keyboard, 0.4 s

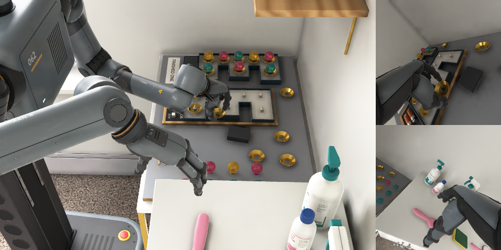R -54 688 539, -1 100 -1, 99 1 -15, 96, tips 17 -13 122, 29 106 123, 6 107 125, -18 107 121. L 65 986 1017, 1 100 2, -63 2 -78, 27, tips 17 -16 124, 26 -74 125, 6 -44 73, -13 -40 65. Camera 1850, -2 72 70, 100 3 0

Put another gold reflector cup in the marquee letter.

L> d20 f1 w58 k1 q5 j1 x3
